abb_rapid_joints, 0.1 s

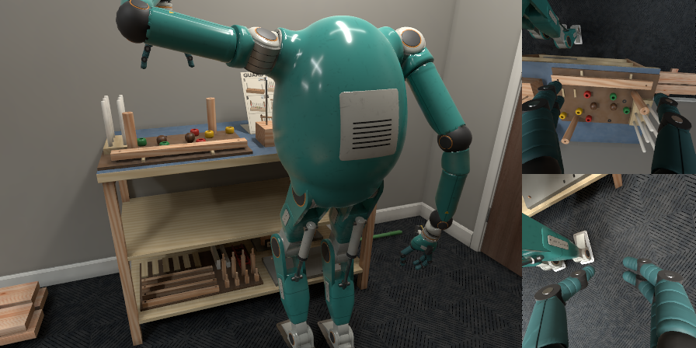R joints -33 17 -15 51 136 -15 -14, -99 -324 413, 30 13 -94, -24 -95 -21, 39, tips 0 -29 145, 12 28 147, -12 28 147. L joints -55 94 90 115 114 -112 -67, 224 473 1151, 0 0 -100, 0 100 0, 126, tips 0 75 145, 12 -74 147, -12 -74 147. Torso joints 485. Base. Camera -1004 562 1237, 88 -29 -37, -31 -95 -1
T_ROB_R: MoveAbsJ [-32.9,17.4,-14.5,51.5,136.0,-14.9,-14.5], vmax, fine, tool0;
T_ROB_R: g_MoveTo 39.5;
T_ROB_R: Set_thumb [0.0,-28.8,145.5];
T_ROB_R: Set_index [11.5,27.7,146.7];
T_ROB_R: Set_middle [-11.5,27.7,146.7];
T_ROB_L: MoveAbsJ [-55.2,94.2,90.1,114.8,113.8,-111.5,-67.4], vmax, fine, tool0;
T_ROB_L: g_MoveTo 126.1;
T_ROB_L: Set_thumb [0.0,75.1,145.5];
T_ROB_L: Set_index [11.5,-74.0,146.6];
T_ROB_L: Set_middle [-11.5,-74.0,146.6];
Set_torso [484.7];
Set_base [0.0,0.0,0.0];

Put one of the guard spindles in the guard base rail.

T_ROB_R: MoveAbsJ [-33.0,17.2,-14.4,51.6,136.0,-14.8,-14.6], vmax, fine, tool0;
T_ROB_R: g_MoveTo 39.7;
T_ROB_R: Set_thumb [0.0,-28.5,145.2];
T_ROB_R: Set_index [11.5,28.0,146.2];
T_ROB_R: Set_middle [-11.5,28.0,146.2];
T_ROB_L: MoveAbsJ [-55.2,94.0,90.1,114.8,113.7,-111.5,-67.6], vmax, fine, tool0;
T_ROB_L: Set_thumb [0.0,75.1,145.4];
Set_base [23.9,-23.5,-0.2];
